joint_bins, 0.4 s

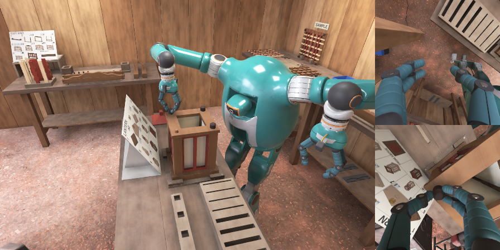R joints 101 77 -65 117 107 -94 -51, 409 -212 256, 0 3 -100, -44 90 3, 15, tips 0 -15 144, 12 17 145, -12 16 146. L joints 128 113 -99 113 -71 98 -63, 351 440 292, -1 0 -100, 1 -100 0, 49, tips 0 34 145, 12 -33 146, -12 -32 146. Torso joints 455. Base. Camera 989 567 766, -56 -63 -53, -75 67 -1

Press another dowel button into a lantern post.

127 128 120 130 124 136 127 1 128 128 128 128 128 128 128 128 128 127 127 127 128 128 127 128 100 128 128 128 128 128 128 128 128 128 128 128 128 128
